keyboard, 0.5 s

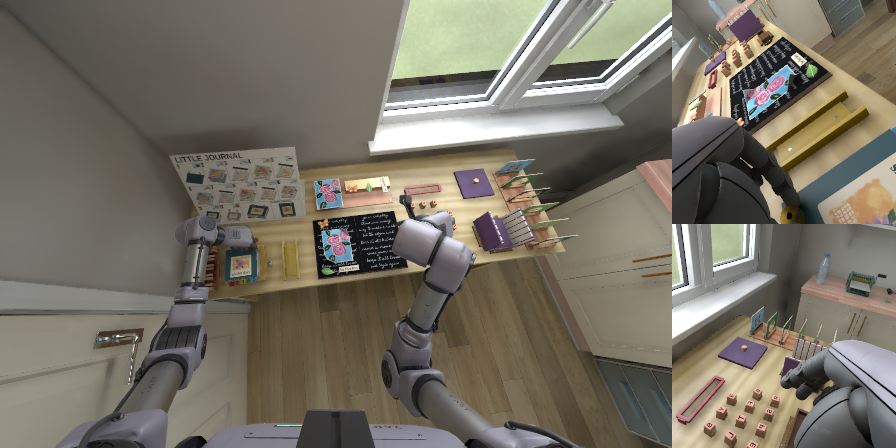R 234 571 237, -7 90 42, 98 0 17, 96, tips 15 -12 123, 26 105 124, 5 106 125, -16 106 122, -40 102 103. L -331 835 231, -1 100 1, -98 -1 -17, 4, tips 14 -33 123, 21 -58 125, 5 -44 63, -12 -42 56, -28 -39 51. Base. Camera 1722, 0 93 37, 100 0 0

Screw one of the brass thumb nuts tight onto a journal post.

L> d2 r1 s1 e44 x4
